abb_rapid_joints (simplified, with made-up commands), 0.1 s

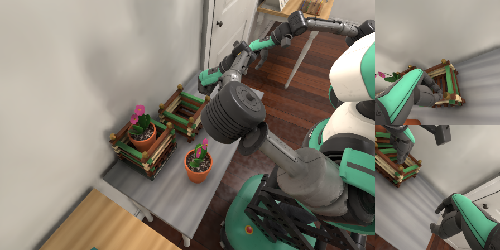R joints 127 82 -97 131 82 -72 38, 454 -240 1004, 0 0 -100, 97 23 0, 15, tips 15 26 124, 15 68 126, 6 43 74, -10 40 66, -22 39 60. L joints 131 15 -110 98 81 -86 107, 534 -1 975, 0 1 -100, -89 -45 -1, 0, tips 13 -40 125, 17 -51 126, 6 -43 72, -10 -41 64, -21 -39 58. Torso joints 188. Base. Camera 242 513 1514, 37 -49 -79, -80 -60 0
T_ROB_R: MoveAbsJ [127.2,82.2,-97.4,131.3,82.4,-71.6,38.5], v10, fine, tool0;
T_ROB_R: g_MoveTo 14.8;
T_ROB_R: Set_thumb [15.4,25.7,124.2];
T_ROB_R: Set_index [15.5,67.9,125.6];
T_ROB_R: Set_middle [6.4,43.1,74.3];
T_ROB_R: Set_ring [-10.1,40.0,66.0];
T_ROB_R: Set_little [-21.7,38.7,59.5];
T_ROB_L: MoveAbsJ [130.9,14.6,-109.7,97.7,81.1,-86.0,107.2], v10, fine, tool0;
T_ROB_L: g_MoveTo 0.0;
T_ROB_L: Set_thumb [13.3,-39.7,125.0];
T_ROB_L: Set_index [17.0,-51.3,125.6];
T_ROB_L: Set_middle [6.4,-43.3,72.2];
T_ROB_L: Set_ring [-9.6,-40.6,64.0];
T_ROB_L: Set_little [-21.1,-39.0,58.1];
Set_torso [187.9];
Set_base [0.0,0.0,0.0];

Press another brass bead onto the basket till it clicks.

T_ROB_R: g_MoveTo 14.6;
T_ROB_R: Set_thumb [15.7,26.0,124.2];
T_ROB_R: Set_index [15.4,67.6,125.6];
T_ROB_R: Set_middle [6.3,43.4,73.8];
T_ROB_R: Set_ring [-10.2,40.2,65.5];
T_ROB_R: Set_little [-21.4,38.7,59.6];
T_ROB_L: MoveAbsJ [129.3,13.9,-110.3,97.6,79.8,-85.1,108.8], v100, fine, tool0;
T_ROB_L: g_MoveTo 0.1;
T_ROB_L: Set_thumb [15.3,-45.5,123.1];
T_ROB_L: Set_index [18.0,-48.1,124.5];
T_ROB_L: Set_middle [6.5,-44.1,71.5];
T_ROB_L: Set_ring [-9.7,-40.7,64.4];
T_ROB_L: Set_little [-21.1,-40.0,57.5];
Set_base [0.0,0.1,0.0];
